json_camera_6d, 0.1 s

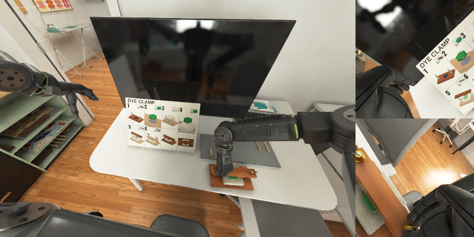R 203 223 549, -4 53 84, 18 84 -52, 13, tips 13 26 104, 17 51 105, 3 52 105, -11 53 102, -23 54 92. L -335 -44 434, 0 70 72, -17 71 -69, 81, tips 13 10 103, 18 -89 104, 3 -90 105, -11 -90 102, -24 -88 86. Base. Camera 664, 0 -70 -72
{"right": {"position": [0.203, 0.223, 0.549], "rotation": [0.984, -0.129, 0.127, 0.176, 0.835, -0.521], "gripper": 0.013, "thumb": [0.013, 0.026, 0.104], "index": [0.017, 0.051, 0.105], "middle": [0.003, 0.052, 0.105], "ring": [-0.011, 0.053, 0.102], "little": [-0.023, 0.054, 0.092]}, "left": {"position": [-0.335, -0.044, 0.434], "rotation": [0.985, 0.122, -0.121, -0.172, 0.707, -0.686], "gripper": 0.081, "thumb": [0.013, 0.010, 0.103], "index": [0.018, -0.089, 0.104], "middle": [0.003, -0.090, 0.105], "ring": [-0.011, -0.090, 0.102], "little": [-0.024, -0.088, 0.086]}, "base": [0.000, 0.000, 0.000]}

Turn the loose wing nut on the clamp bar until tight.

{"right": {"position": [0.201, 0.235, 0.552], "rotation": [0.975, 0.161, -0.155, -0.219, 0.830, -0.513], "gripper": 0.013, "thumb": [0.013, 0.026, 0.104], "index": [0.017, 0.051, 0.105], "middle": [0.003, 0.051, 0.105], "ring": [-0.011, 0.053, 0.102], "little": [-0.023, 0.054, 0.092]}, "left": {"position": [-0.335, -0.044, 0.434], "rotation": [0.985, 0.122, -0.121, -0.172, 0.706, -0.687], "gripper": 0.081, "thumb": [0.013, 0.010, 0.103], "index": [0.018, -0.089, 0.104], "middle": [0.003, -0.090, 0.105], "ring": [-0.011, -0.090, 0.102], "little": [-0.024, -0.088, 0.086]}, "base": [0.000, 0.000, 0.000]}
